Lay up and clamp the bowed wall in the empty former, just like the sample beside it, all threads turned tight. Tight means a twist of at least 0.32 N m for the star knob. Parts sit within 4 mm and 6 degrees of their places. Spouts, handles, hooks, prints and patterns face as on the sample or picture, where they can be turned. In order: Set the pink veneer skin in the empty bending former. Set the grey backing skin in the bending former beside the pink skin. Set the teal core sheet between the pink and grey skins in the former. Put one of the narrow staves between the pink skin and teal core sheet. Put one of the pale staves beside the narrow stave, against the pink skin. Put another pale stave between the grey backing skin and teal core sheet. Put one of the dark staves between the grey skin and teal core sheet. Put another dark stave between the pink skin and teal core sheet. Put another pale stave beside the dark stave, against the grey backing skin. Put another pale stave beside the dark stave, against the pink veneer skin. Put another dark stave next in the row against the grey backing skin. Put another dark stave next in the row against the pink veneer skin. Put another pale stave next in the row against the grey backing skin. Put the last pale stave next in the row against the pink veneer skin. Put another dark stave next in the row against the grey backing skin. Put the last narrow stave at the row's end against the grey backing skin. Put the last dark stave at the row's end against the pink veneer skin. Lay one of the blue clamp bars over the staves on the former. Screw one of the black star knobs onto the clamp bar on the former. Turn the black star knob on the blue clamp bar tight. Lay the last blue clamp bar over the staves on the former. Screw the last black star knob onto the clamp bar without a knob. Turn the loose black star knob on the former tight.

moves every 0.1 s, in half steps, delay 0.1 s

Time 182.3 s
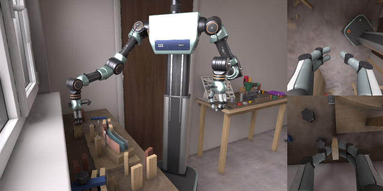C514 R401604499500600500542500409016t500483645i512515647m488516646e450525559 L596574478500600501468499595023t500521645i512481646m488481646e645533539

Rt500502499i500499499m500499499
Rt500509497i500495498m500495498
Rt500516494i500491496m500491497
Rt500519492i500487495m500487495
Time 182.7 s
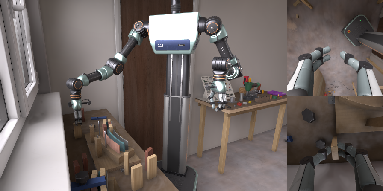C514 R401604500500600500542500409014t500484646i512514647m488515647e450525559 L596574478500600501468499595023t500521645i512481646m488481646e644533539

Rt500517492i500486494
Rm500486494
hold
hold
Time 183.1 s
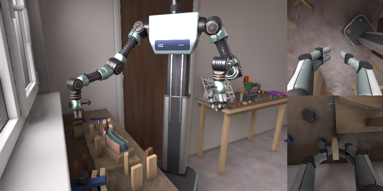C514 R401604500500600500542500409011t500486645i512514647m488515647e450525559 L596574478500600501468499595023t500521645i512481646m488481646e644533539

hold
R502484500
R502466500500502500500
R510446497500508500500
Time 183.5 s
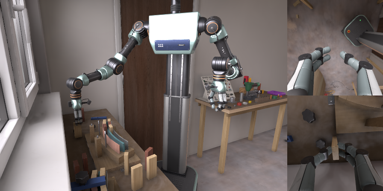C514 R401602499500600500542500409011t500486645i512514647m488514646e450525559 L596574478500600501468499595023t500521645i512481646m488481646e644533539

R523434489500520500500
R542424474500538500500
R560418461500554500500
R571414454498562500500
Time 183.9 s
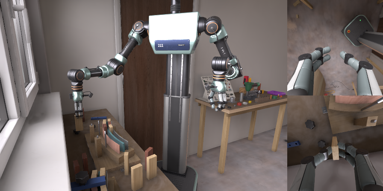C514 R406589496500600500524500403011t500486645i512514647m488514646e450526562 L596574478500600500468499595023t500521645i512481646m488481646e644533539

R575414452498566500500
R577414450498570500500
R577422452498570500500
R577440452498572500500
